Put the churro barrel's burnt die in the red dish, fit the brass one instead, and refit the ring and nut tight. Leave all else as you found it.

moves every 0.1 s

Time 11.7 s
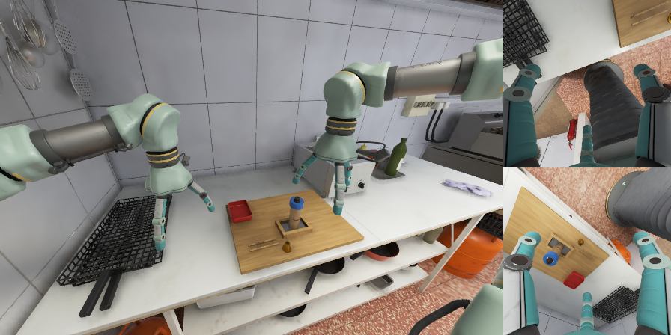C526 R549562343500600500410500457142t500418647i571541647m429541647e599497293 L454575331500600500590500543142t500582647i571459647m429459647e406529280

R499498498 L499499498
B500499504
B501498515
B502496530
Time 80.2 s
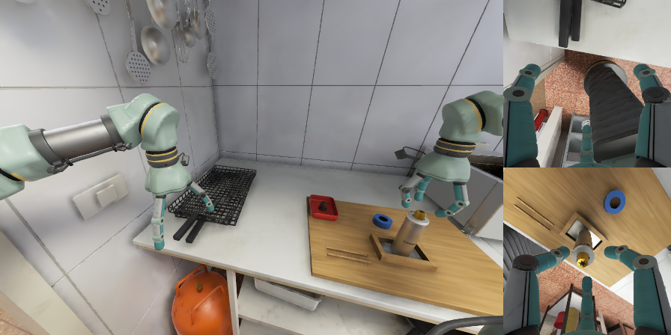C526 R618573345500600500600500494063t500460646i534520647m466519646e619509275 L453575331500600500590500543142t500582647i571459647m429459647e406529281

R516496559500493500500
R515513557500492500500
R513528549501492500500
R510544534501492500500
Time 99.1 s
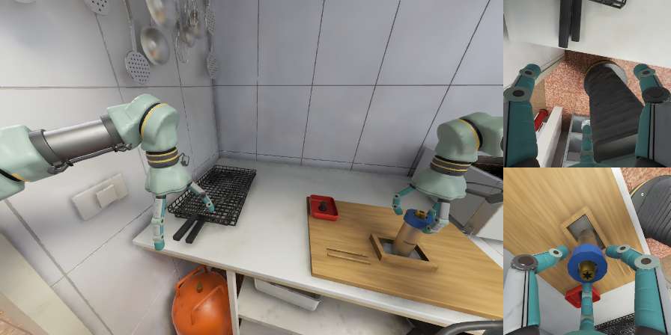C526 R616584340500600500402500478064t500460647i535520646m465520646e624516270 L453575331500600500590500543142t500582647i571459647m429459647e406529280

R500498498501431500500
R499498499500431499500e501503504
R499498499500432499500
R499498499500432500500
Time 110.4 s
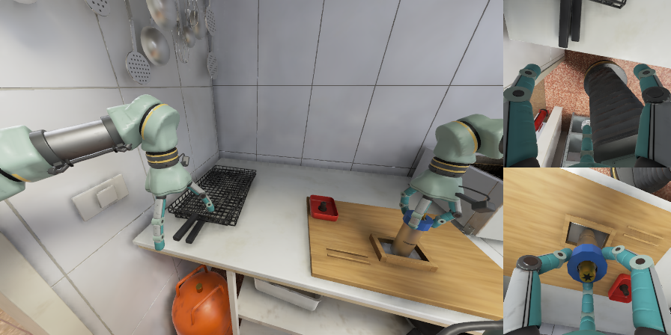C526 R616585340500600500412500548049t500467646i530515646m473517646e625517270 L453576331500600500590500543142t500582647i571459647m429459647e406529281

R500499498500515500500
R499499498500514500500t500525490i466485483m529480484
R499499498500516500500
R499499498501518500500
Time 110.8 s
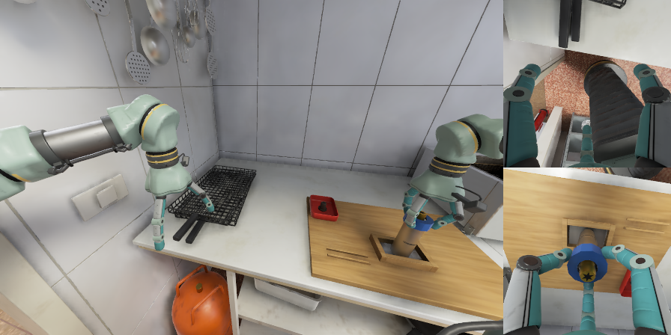C526 R616585340500600500422500563049t500467646i531514646m474518646e625517270 L453576331500600500590500543142t500582647i571459647m429459647e406529281

R499499498500519500500i465486483m527479484
R499499498500520500500
R499499498500520500500i464489483m524477485
R499499498500517500500
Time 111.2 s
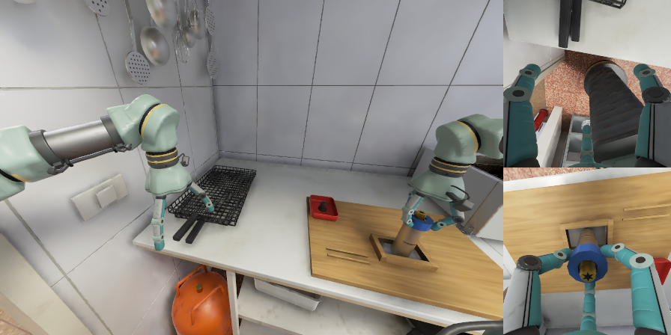C526 R616585340500600500437500578050t500467646i532512646m476520646e624516270 L453576331500600500590500543142t500582647i571459647m429459647e406529280

R499499498500514500500t500524490i463492483m522475485
hold
R498498498501506500500i462494483m521472485
hold
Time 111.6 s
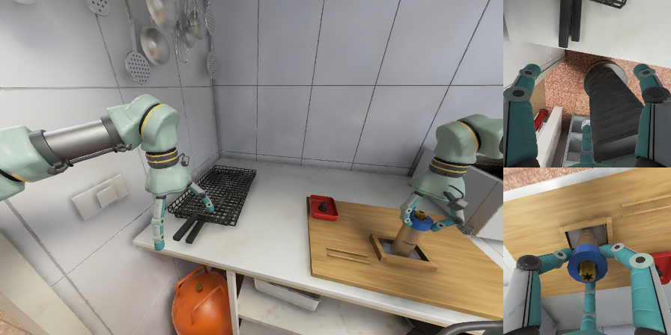C526 R616585340500600500443500582050t500467646i532512646m476521646e624516270 L453576331500600500590500543142t500582647i571459647m429459647e406529281

Ri462495483m521471484
R499499499i461495483m520470484
Rt500519493i469493487m519478488
R499498499t500507499i490498498m506493498
R499496498t500499500i501500500m500501500
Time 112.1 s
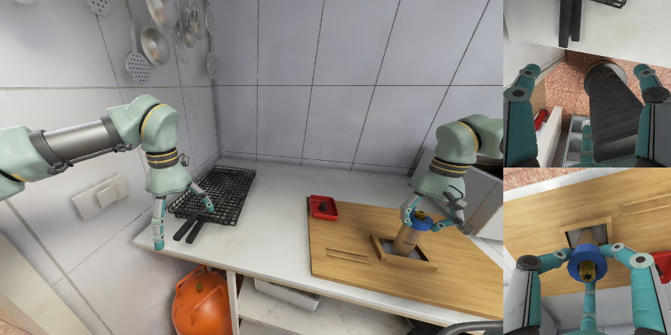C526 R616585340500600500444500583051t500466646i533511646m475521646e625516270 L453576331500600500590500543142t500582647i571459647m429459647e406529281

R499490498t500498500i501502500m498501500
R499482498t500498499i502503500m497501500
R499469499t500497500i503503500m497501500
R499459499t500488500i509508500m487504500e489484501
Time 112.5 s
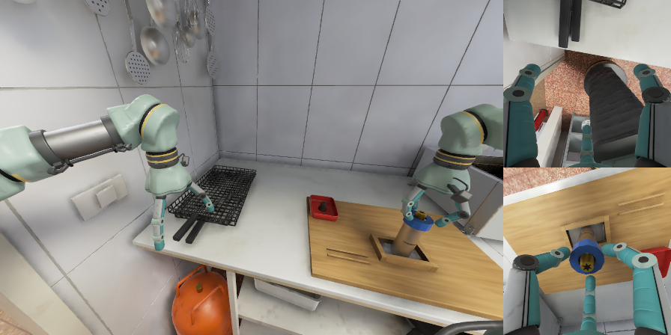C526 R616578340500600500445500584059t500462646i536514646m472523646e623514269 L453576331500600500590500543142t500582647i571459647m429459647e406529280

R500451498t500480500i514513500m480506500e486480502
R500449498t500478500i517515500m477508500
R500453498t500486500
R499461499
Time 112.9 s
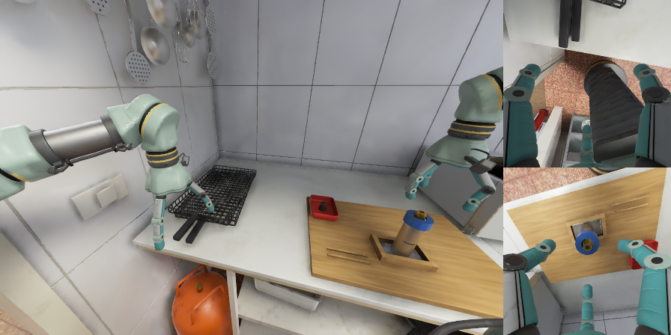C526 R616562340500600501446500584105t500439646i552529646m449531646e618506268 L453575331500600500590500543142t500582647i571459647m429459647e406529281

R499472499m497501500
R499481499i501501500
R500489498
hold
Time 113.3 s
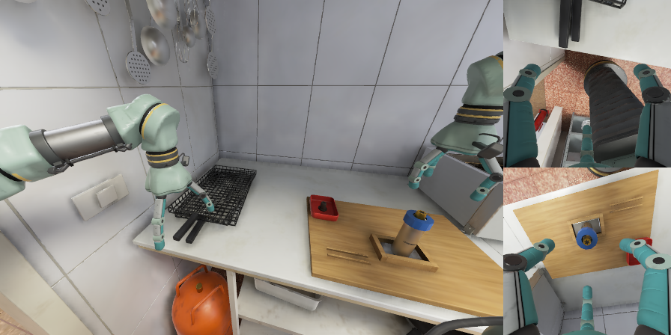C526 R616555340500600500445500584108t500438646i554531646m447532646e614502269 L453575331500600500590500543142t500582647i571459647m429459647e406529281

R500497498
hold
hold
hold
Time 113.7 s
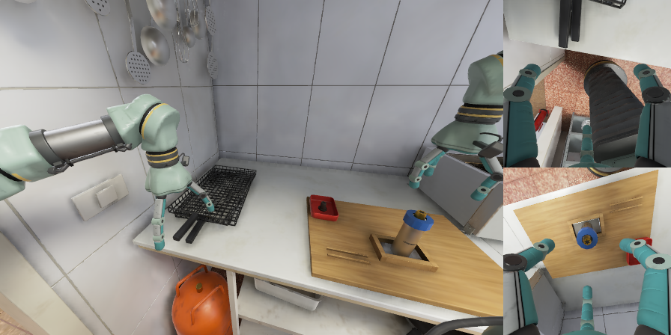C526 R616555340500600500446500584108t500438646i554531646m447532646e614502269 L453575331500600500590500543142t500582647i571459647m429459647e406529281

hold
hold
hold
hold
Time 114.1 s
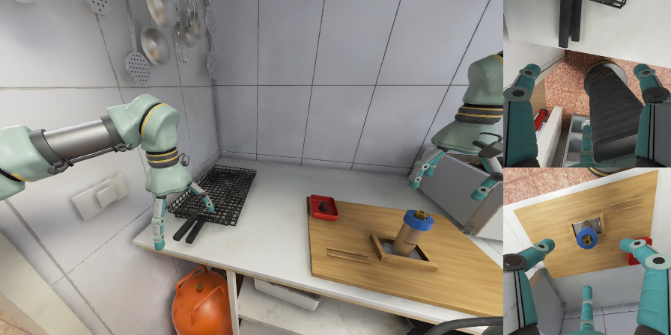C526 R616555340500600500446500584108t500438646i554531646m447532646e614502269 L453575331500600500590500543142t500582647i571459647m429459647e406529281

done
